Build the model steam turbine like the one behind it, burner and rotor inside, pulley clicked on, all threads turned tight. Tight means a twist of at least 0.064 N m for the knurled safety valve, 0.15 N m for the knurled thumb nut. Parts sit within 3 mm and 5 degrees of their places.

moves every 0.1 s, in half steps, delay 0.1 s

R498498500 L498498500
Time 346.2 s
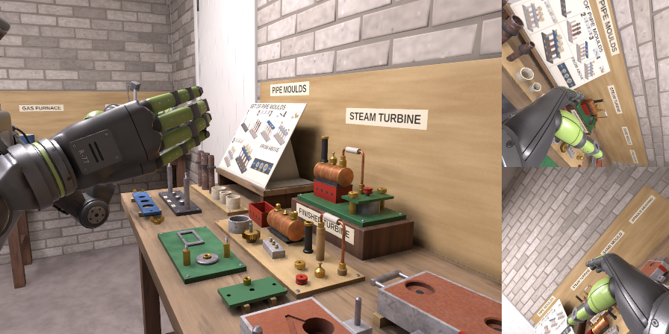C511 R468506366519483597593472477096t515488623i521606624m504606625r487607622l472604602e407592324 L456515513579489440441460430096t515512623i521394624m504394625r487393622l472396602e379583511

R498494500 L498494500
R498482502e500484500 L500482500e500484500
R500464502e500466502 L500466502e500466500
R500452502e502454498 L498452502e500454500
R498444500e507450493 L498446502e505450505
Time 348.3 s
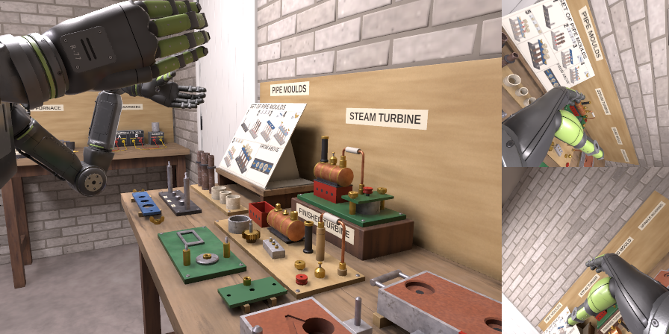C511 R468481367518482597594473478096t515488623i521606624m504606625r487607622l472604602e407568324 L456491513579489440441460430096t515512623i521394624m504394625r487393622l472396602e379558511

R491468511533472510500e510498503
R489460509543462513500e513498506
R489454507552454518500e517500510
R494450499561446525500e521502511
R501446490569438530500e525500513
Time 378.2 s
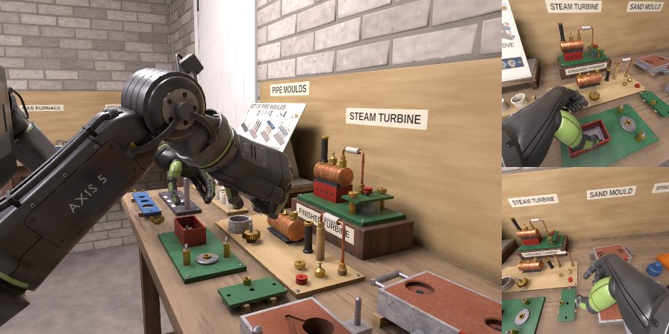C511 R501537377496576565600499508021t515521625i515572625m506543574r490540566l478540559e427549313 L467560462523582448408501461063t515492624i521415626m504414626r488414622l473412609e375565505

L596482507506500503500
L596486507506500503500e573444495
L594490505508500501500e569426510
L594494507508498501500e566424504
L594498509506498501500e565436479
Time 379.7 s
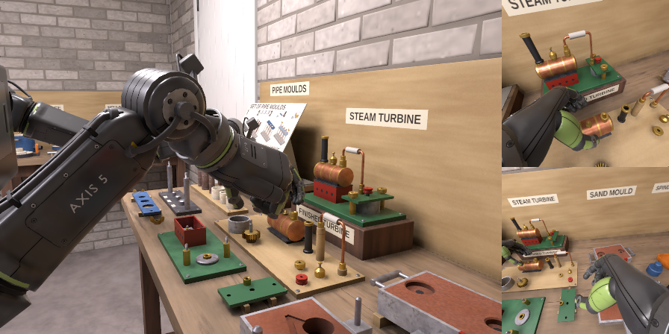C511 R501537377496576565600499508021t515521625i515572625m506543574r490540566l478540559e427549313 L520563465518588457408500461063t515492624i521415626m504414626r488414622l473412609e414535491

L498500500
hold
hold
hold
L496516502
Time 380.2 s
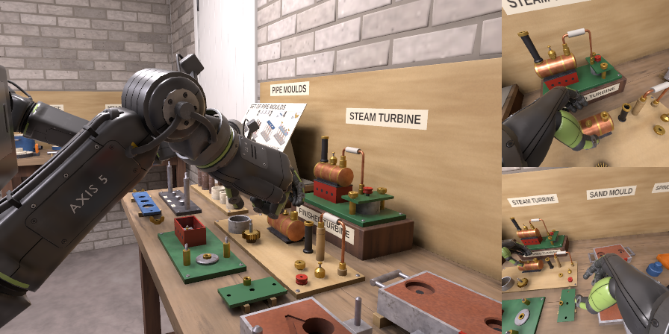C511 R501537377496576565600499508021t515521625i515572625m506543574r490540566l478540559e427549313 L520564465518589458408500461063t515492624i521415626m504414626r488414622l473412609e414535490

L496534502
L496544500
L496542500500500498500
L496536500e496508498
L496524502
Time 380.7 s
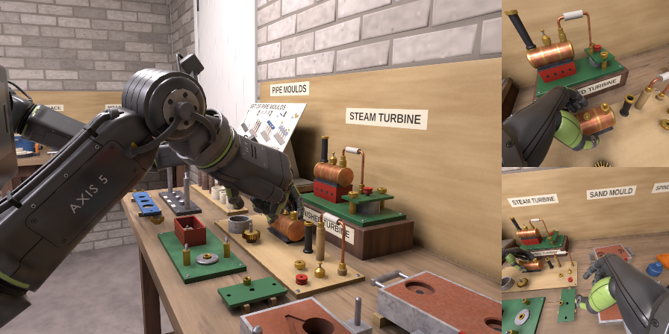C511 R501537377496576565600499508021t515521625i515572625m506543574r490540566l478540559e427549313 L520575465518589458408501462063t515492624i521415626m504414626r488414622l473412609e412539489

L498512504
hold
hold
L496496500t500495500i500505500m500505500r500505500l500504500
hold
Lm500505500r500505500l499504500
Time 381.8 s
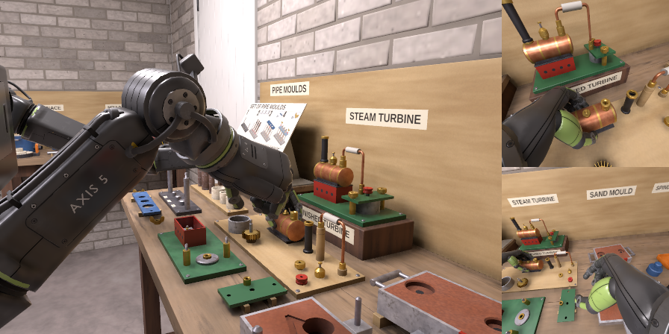C511 R501537377496576565600499508021t515521625i515572625m506543574r490540566l478540559e427549313 L520577465518589458408501461048t515485625i521422626m504423626r488423622l473420609e412539489

Lt501479496i499511498m500505498
Lt503464490i499518497m500508497r501505499
Lt503460487i499520496m500510497r500506498
Lt503460487i500522495m501512497l500502500
L498492502m501512497
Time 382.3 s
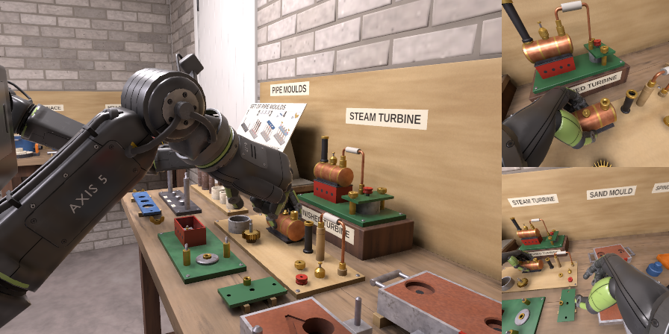C511 R501537377496576565600499508021t515521625i515572625m506543574r490540566l478540559e427549313 L520577465518589458408501461043t516482624i521424625m504424625r487426622l473425609e412539489

L498476502
L494454499r501505499l500502500
L474438499
L446436500e473512545
L418448498e457526555
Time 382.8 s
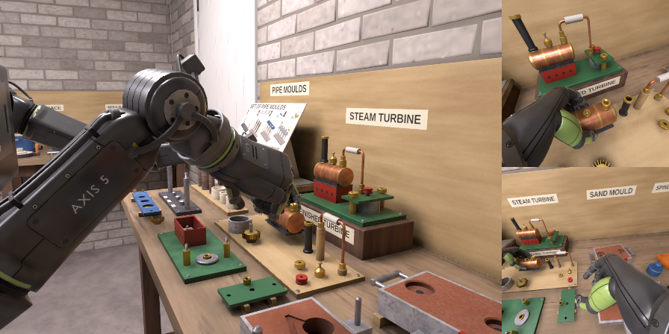C511 R502537377496576565600499508021t515521625i515572625m506543574r490540566l478540559e427549313 L518570465518589458408501461043t516483624i521424625m504425625r487427621l472426609e411539492

L400460496e447536554
L394472493498498500500e442538549
L392476493
L392482493500500502500
L394486493
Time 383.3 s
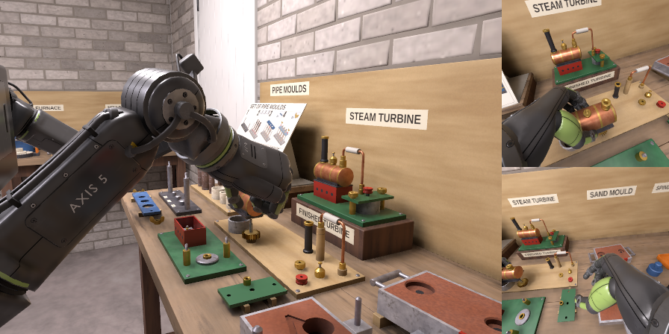C511 R501537377496576565600499508021t515521625i515572625m506543574r490540566l478540559e427549313 L490560463520588458409501460043t516483625i521424625m504425625r488427621l472426609e393550508

L402492494
L410496495
L422500497
L434506496
L452514498t501460486l501502500e464510514
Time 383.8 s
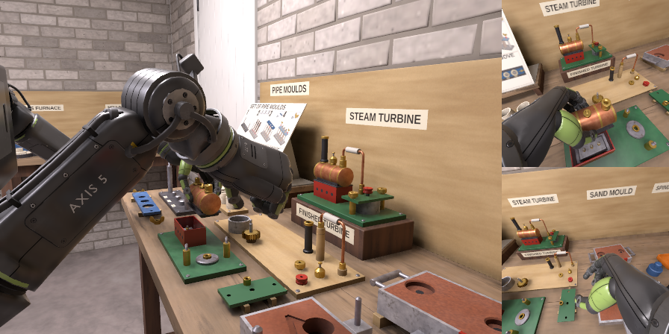C511 R501537377496576565600499508021t515521625i515572625m506543574r490540566l478540559e427549313 L469560462519589458409501460043t516483625i521424625m504425625r488427621l472426609e381555514

L468518498e473508509
L484516500e483506504
L494508501e492504501
L498504502e496502500
Le500500500
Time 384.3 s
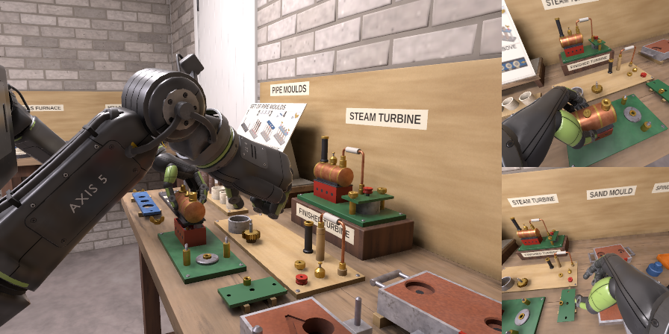C511 R501537377496576565600499508021t515521625i515572625m506543574r490540566l478540559e427549313 L461564462519589458408500460043t515483624i521424625m504425625r488427621l473426609e375557516

L496498502
hold
hold
hold
L498496502498500498500
L500498502494504497500
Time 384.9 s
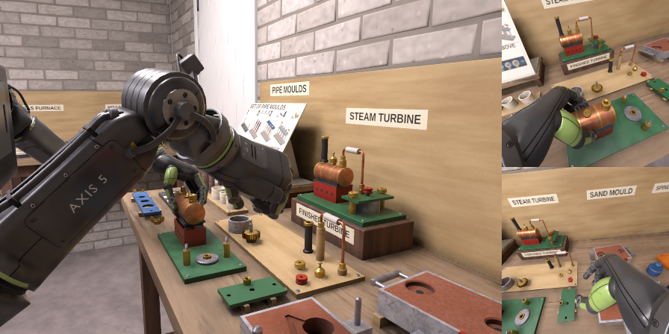C511 R501537377496576565600499508021t515521625i515572625m506543574r490540566l478540559e427549313 L461565462519588457408500460043t515483624i521424625m504425625r488427621l473426609e374557516

L500500504494506497500
L498502504496504498500
L496504502
L496506500
L498506500
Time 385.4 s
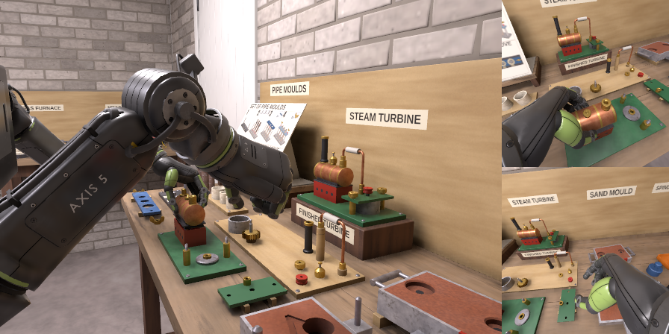C511 R501537377496576565600499508021t515521625i515572625m506543574r490540566l478540559e427549313 L462567462519587454407501463043t515483624i521424625m504425625r488427621l473426609e371558516

L498504502
L498502502
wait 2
L496496502
hold
L498498502t500479495i499511498m500506499r500502500l500501500
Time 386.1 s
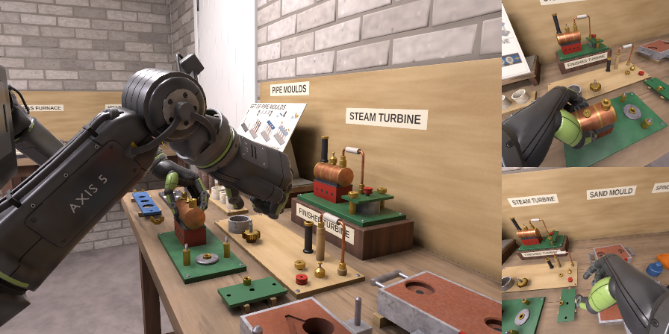C511 R501537377496576565600499508021t515521625i515572625m506543574r490540566l478540559e427549313 L462568462519587454407501463043t515483624i521424625m504425625r488426622l473426609e371558516

Lt499500500i500501500m500501500r500501500l501500500
Lt500502500i500498500m500498500r500498500l500498500
Lt500503500i500496500m500496500r500496500l500495500
Lt500510499i500489500m500489500r500489500l499488500
Lt500510499i500490500r500489500l500491500
Lt500506500i500496500m500495500r500493500
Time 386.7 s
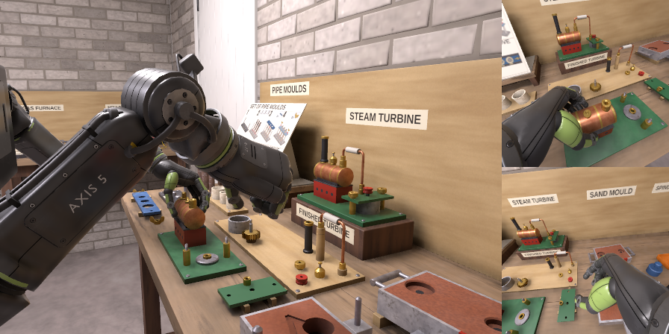C511 R501537377496576565600499508021t515521625i515572625m506543574r490540566l478540559e427549313 L462568462519587454407501463059t515491624i521416625m504417626r487419622l472417610e371558516

Lt500500501l500497500
R507502513496502500500t500503500i500499500 L493498507496498498500
R521512531490506499500t501507499i501495499m500500498r500500499l501500499 L488496519489498495500t500498500
R535520548484510498500t500502500i500499500m500500499r499500500l501499500 L485498526481498492500
R541528559476514499500t500506499i500495500m500500499r500500499l501500499 L486498531479496491500
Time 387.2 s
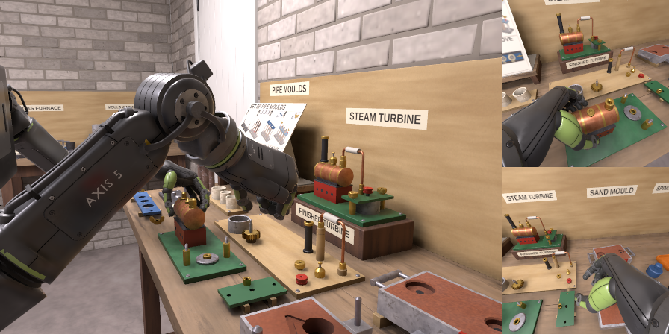C511 R505540381497579561600499505016t515525624i516570625m506543573r490540565l479540559e429548314 L461568464522583449408501461063t515492625i521415625m504414626r487414622l472412610e368559517

R545534564472518499500t500501500i500500501m500500501r500500501l500500501e562494556 L486496531481496492500
R543536560470520498500t500506499i500495499m500500499r500500499l500500499 L485496528481498492500
R540534557470520500500t500496500i500501500m500500501r500500501l500500501 L487498521485498494500
R538534555468518502500 L493498509
R538536553468518502500t500495501 Lt500495500i500505500m500505500r500505500l500503500
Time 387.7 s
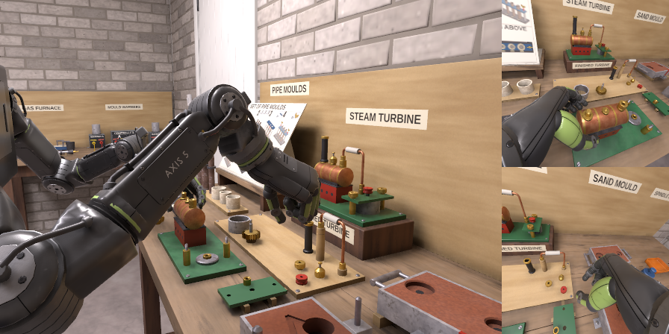C511 R519551397505594535599499488015t515526624i516569625m506543574r490540566l479539559e448546333 L458567470528572437409500459063t515492624i521415625m504414626r487414622l472412610e355559521

R538538551469520504500 L498498500
R536538551471518505500 Lt500495500i500505500m500505500r500505500l500503499
R534540550473516505500 Lt500496500i500505500m500505500r500505500l500503499
R531542546477514503500 Lt500496500i500505500m500505500r500505500l500503500
R528542540479512504500 Lt500496500i500505500m500506500r500505500l500505500
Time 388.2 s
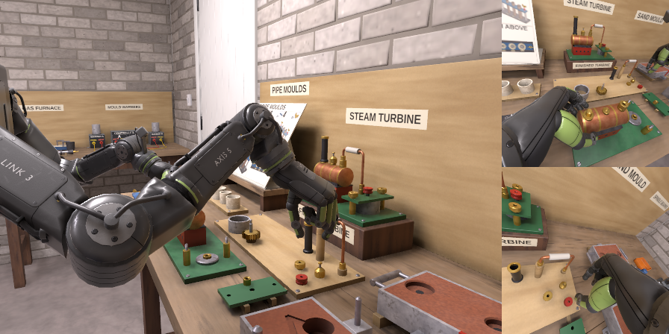C511 R528562409503599510596500473017t515524625i516569625m506543574r490540566l479539560e457544353 L458567471528572437409500459050t515486624i521422625m504421626r487422622l473418609e355559521

R521540529486510502500 Lt500496500i500505500m500506500r500505500l500505500
R512538518492506501500 Lt499500500i500501500m500501499r500505500l500505500
R505532507494504501500 Lt500495500i500501500m500501499l500506500
R502518502 Lt500489499i500503500m500502499
R498508500 Lt501486498i500506499m500504499r500501500
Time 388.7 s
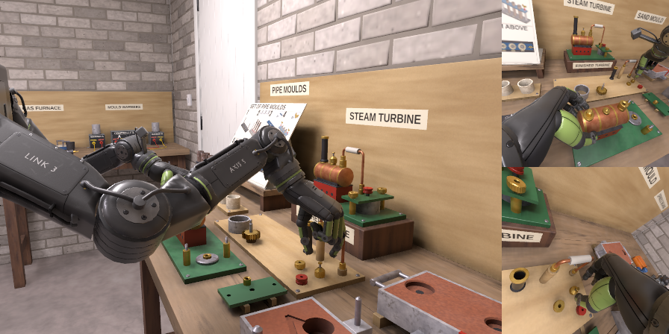C511 R533573415501600499594499466017t515524625i516569625m506543574r490540566l479539560e458542367 L458567471528573437409500459045t515484625i521425626m504424625r487428622l473426609e355559521

hold
R498500498 Lt500487498i500508499m500507499r500503500l500502500
hold
R498500500
Lt500486498
hold
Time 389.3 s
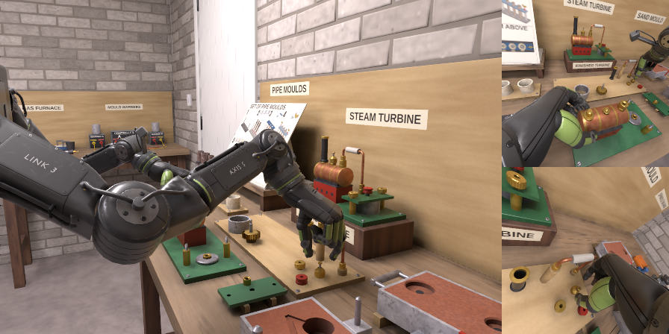C511 R533574415501600499594499466017t515524625i516569625m506543574r490540566l479539560e458543367 L458567471528572437409500459044t515484625i521426626m504425626r487430622l473429609e355559521

hold
hold
R498496498 L500498496
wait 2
R498498498
hold
R498500498
R498510498502500500500
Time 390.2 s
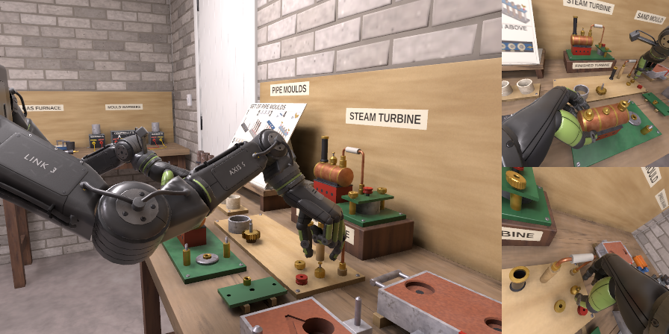C511 R533574414501600499594499467017t515524625i516569625m506543574r490540566l479539560e458543366 L458567470528573437409500459044t515484625i521426626m504425626r487430622l473429609e355559521

R496522496504500502500
R496528496
R498526498502500500500
R498522500
R496516498
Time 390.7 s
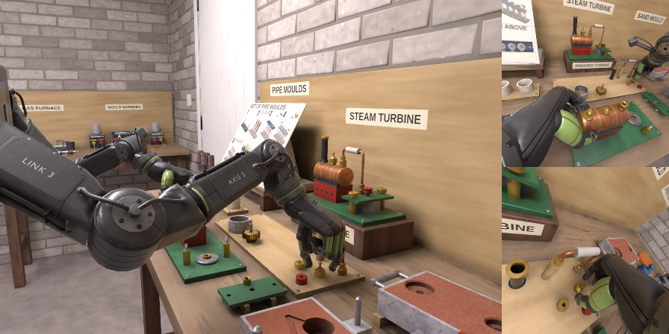C511 R533579414500600501594500467017t515524625i516569625m506543574r490540566l479539560e457545366 L458567470528573437409500459044t515484625i521426626m504425626r487430622l473429609e355559521

R498508500
hold
Ri499500500
Rt500507500i499496500
hold
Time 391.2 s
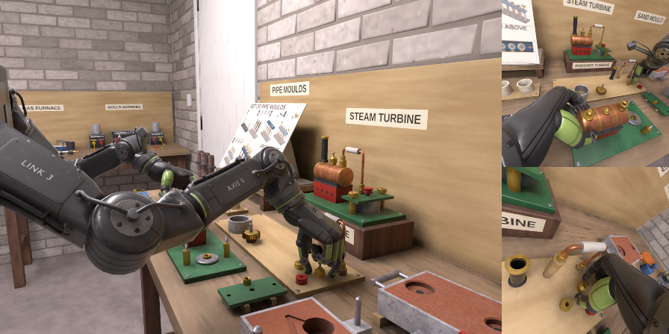C511 R533582414500600502594500467017t515524625i515569625m506543574r490540566l479539560e456546366 L458567470528572437409500459044t515484625i521426626m504425626r487430622l473429609e355559521

Ri500496500
Rt500505500i501495500
Rt500505500
Rt500505500i501495500
R498498498t500502499i500498499
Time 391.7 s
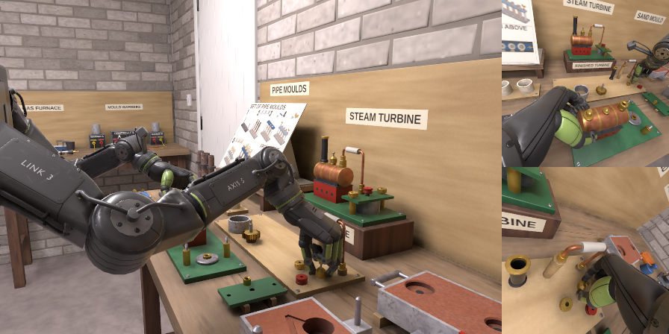C511 R533582414500600502594500467006t515532625i516564626m506543574r490540566l479539560e456546366 L458567470528572437409500459044t515484625i521426626m504425626r487430622l473429609e355559521

Rt500506498i500494498m500500499r500500499l500500499
R498496498t501509497i501491497m500500497r500500497l500500497
R498478500i501492498l501500497
R498454500m500500497r500500497
R498432500500498500500m500500497r500500497l501501498e515474496 Li499507499m501505499r501503499
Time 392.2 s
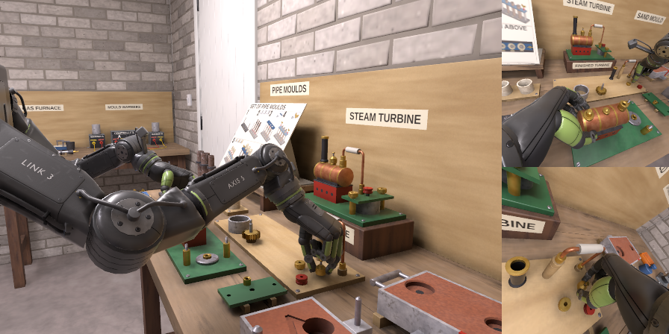C511 R533578414500600502594500467005t515533624i515562625m506543571r490540563l479539557e457545366 L458567470528572437409500459044t515484625i521426626m504425626r487430622l473429609e355559521

R492420503500494500500m500500497l500500498e519468494
R472422517500484500500m500500497r500500497l500500498
R450432532500472500500m500500497r500500497l500500498
R439448537500466500500
R439460539500464500500m500500497r500501497l500501498
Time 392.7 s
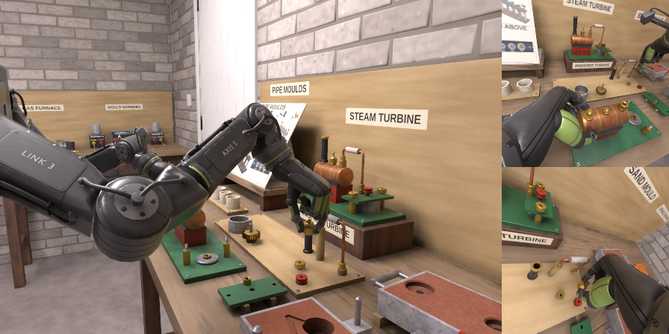C511 R524559420501600501599499485005t515533624i515562625m507544566r491540559l479540554e459541363 L458567470528572437409500459044t515484625i521426626m504424626r488431622l473429609e355559521

R441472537502464500500
R443476536502464500500
R446480534500464500500m500501498r499501499l500501499
R448482534500464500500
R450484532500464502500
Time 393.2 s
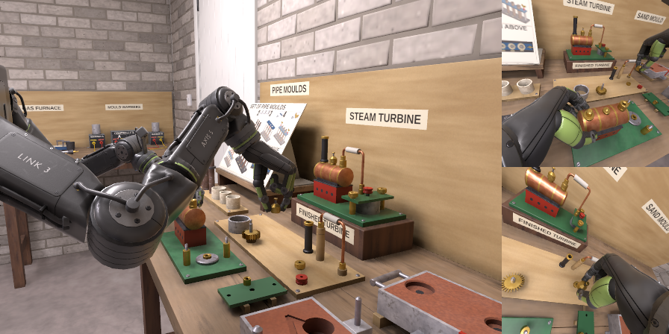C511 R509553430501600502598498519005t515533624i515562625m507545563r490541557l478541552e458542361 L458567470528572437409500459044t515484625i521426626m504424626r488431622l473429609e355559521

R450484532500464502500r500502499
R450484532502464500500
R450486532502464500500
R450488530500464500500e502496500
R450488530500464500500
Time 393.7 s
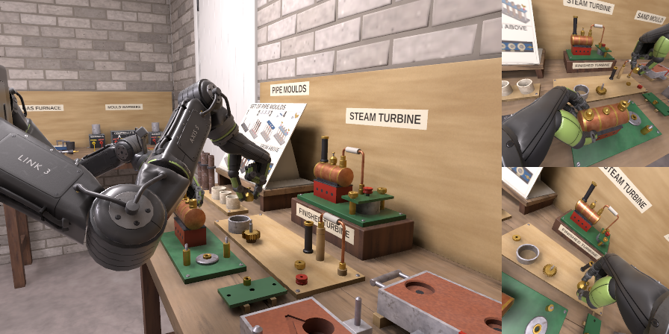C511 R496550438500600502588499548005t515533624i515562625m507545563r490543556l478542551e458543362 L458567470528572437409500459044t515484625i521426626m504424626r488431622l473429609e355559521

R450488532502464500500
R448490534502464500500
R446492534500464500500
R444492534500464500500
R441492535500464500500
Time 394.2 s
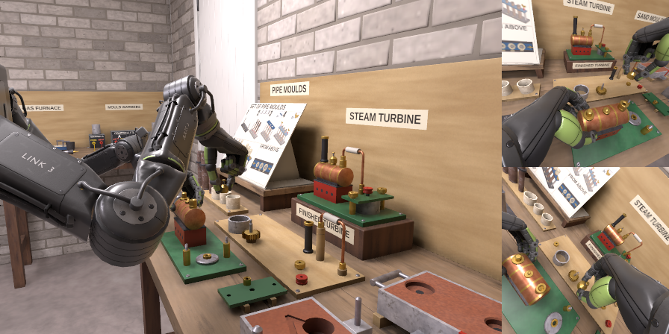C511 R482548447501600502566498575005t515533624i515562625m507545563r490543556l478542551e458542364 L458567470528572437409500459044t515484625i521426626m504424626r488431622l473429609e355559521

R439492539500466500500
R439496539500468500500 Lr500501500
R441498537502470500500
R446504534502476500500
R452510529500482500500
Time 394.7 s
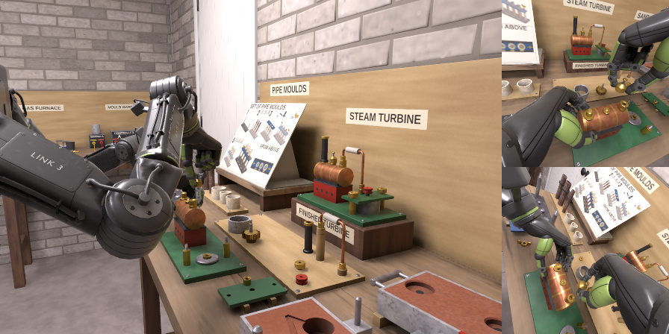C511 R465548459500600503539498592005t515533624i515562625m507545563r490543556l478542551e457543373 L458567470528572437409500459044t515484625i521425626m504424626r487430622l473429609e355559521

R468520518500488500500
R485528506502494500500
R494524499 L498498498
R498512496
R500506498
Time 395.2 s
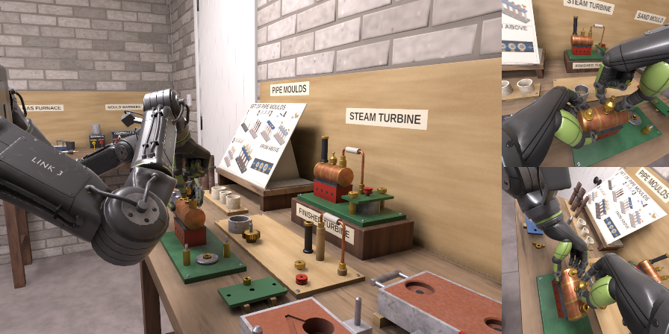C511 R461553462500600503534497594005t515533624i515562625m507545563r490543556l478542551e455546373 L458567470528572437409500459044t515484625i521426626m504424626r487430622l473429609e355559521

hold
hold
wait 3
R500498496
hold
hold
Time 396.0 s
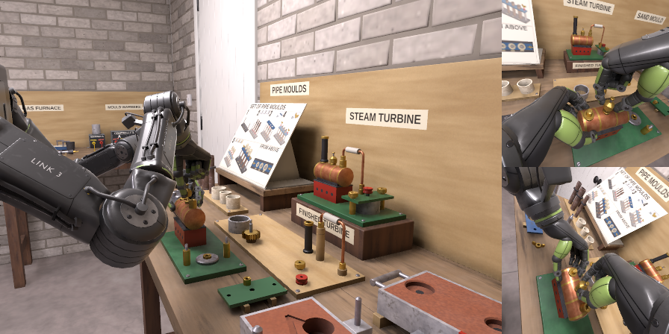C511 R461554462500600503534497594005t515533624i515562625m507545563r490543556l478542551e455547373 L458567470528572437409500459044t515484625i521426626m504424626r487430622l473429609e355559521

hold
R498498496
R501500494
R503502494
R500506496
R498508498
R498508498
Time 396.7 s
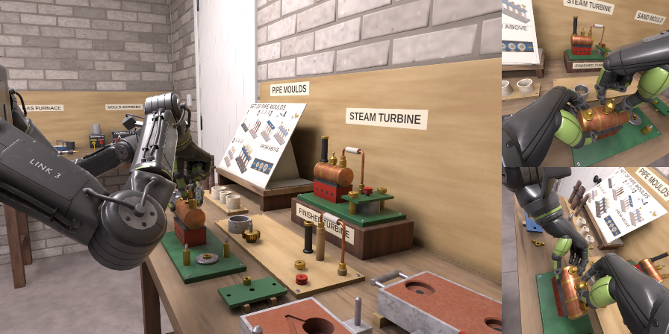C511 R462555461500600503534497594005t515533624i515562625m507545563r490543556l478542551e455547372 L458567470528572437409500459044t515484625i521426626m504424626r487430622l473429609e355559521

R498506498
hold
R498494498i501491497l500500499
hold
Rt501506498
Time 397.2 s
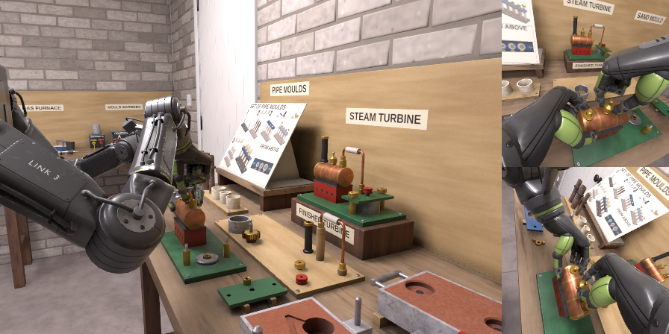C511 R462556461500600503534497594004t515534624i515563625m507545563r490543556l478542551e454548371 L458567470528572437409500459044t516484625i521426626m504424626r487430622l473429609e355559521

hold
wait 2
R498494500t501503499i501496499
R498492502498500498500t500501500i500500501
Rt500498500i500502500
Rt500498500i500502500
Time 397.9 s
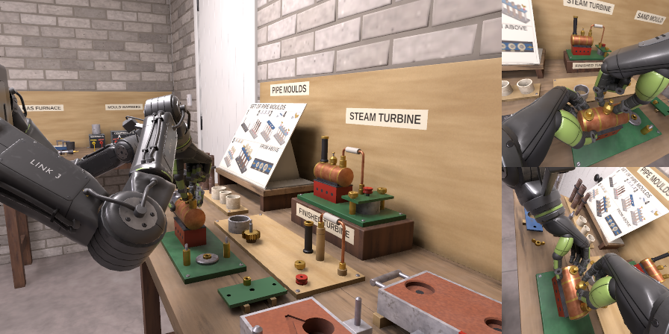C511 R461556461501600502534498594006t515533624i515564626m507545563r490543556l478542551e455548372 L458567470528573437409500459044t515484625i521426626m504424626r487430622l473429609e355559521

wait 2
Ri500499500
hold
Rt500504500i500495500m500499512r500497510l501497509
hold
Rt500499500i501495500
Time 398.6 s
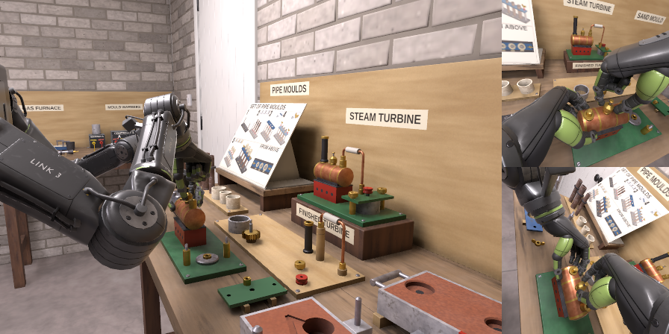C511 R461556461501600502534498594006t515532624i515563626m507543569r490541561l479539555e455547372 L458567470528572437409500459044t515484625i521426626m504424626r487430622l473429609e355559521

Rt500503499i500496499m499501502
Rt500508498i501493498m500500497r500500498l500501498
Rt501509497i501492497r500500497l501500497
Rt501510497i502491497m500500497l501501497
Rm500500497r500500497l501501497
Rm500500497r500500497
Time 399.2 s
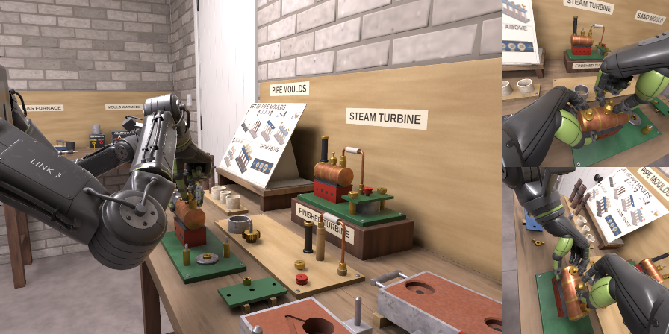C511 R462556461501600502534498594005t515533624i516562625m506544571r490540563l479539556e455547372 L458567470528572437409500459044t515484625i521426626m504424626r487430622l473429609e355559521

Rt501509498m500500497l500500498
Rm500500497r500501497l500500498
hold
Rm500500497r500501497l500501498
hold
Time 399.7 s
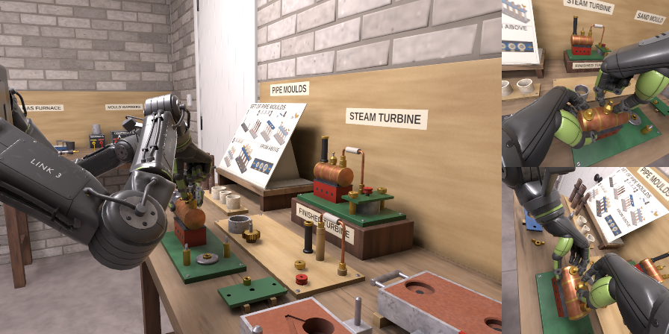C511 R462556461501600502534498594005t515533624i516562625m507544567r490541559l479540553e455547372 L458567470528572437409500459044t516484625i521426626m504424626r487430622l473429609e355559521

Rm500500497r500501498
Rm500501498l500501499
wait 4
Rt501504499i501496499m500500501r500500501l500500501
Rt500496500i500504500m500500502r500499502l500499502
Rt498495500i501504500m500500503r500499503
Rt494497500i506503500m500500503l501499502
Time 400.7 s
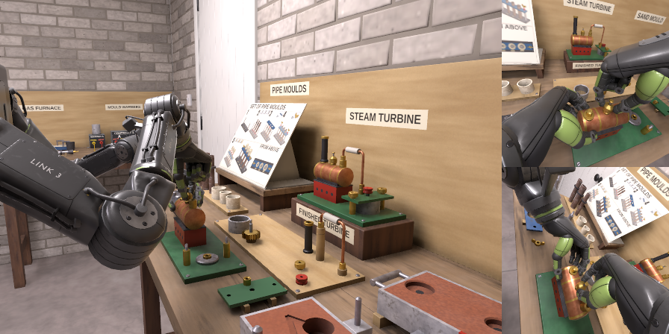C511 R462556461501600502534498594007t515532624i516563626m507545564r490542557l478541552e455547372 L458567470528572437409500459044t515484625i521426626m504424626r487430622l473429609e355559521

Rt489502500i510498500r500500502
Rt488506500i512495500m500500502l501500502
Rt492507500i508493500r500500502
Rt499508499i501493499m500500502l500500501
Rt506509499i496491498
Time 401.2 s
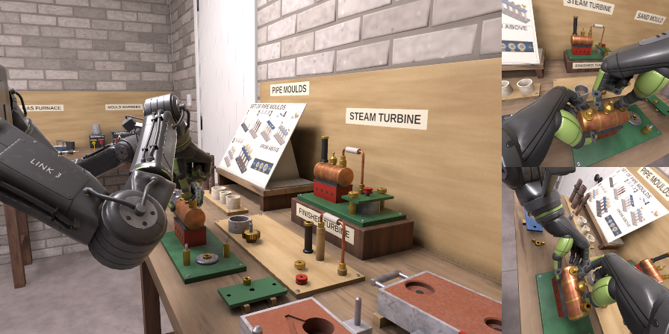C511 R461556461501600502534498594004t502534624i529561626m507545568r491541560l479540555e455547372 L458567470528572437409500459044t516484625i521426626m504424626r487430622l473429609e355559521

Rt508510499i494490497
Rt509506500i496494499l500500501
Ri496494498r500500501
Rt509505499i496494498
Rt509506498i495494497m500500501
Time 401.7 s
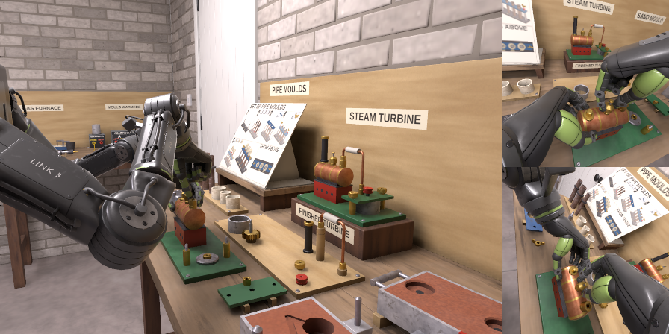C511 R462556461501600502534498594000t505537625i526557626m507545569r491541562l478540556e455547372 L458567470528572437409500459044t516484625i521425626m504424626r487430622l473429609e355559521

Rt510506498i495494497
Rt511507497i495493497
Ri495492497
Rt510509497i496491497
hold
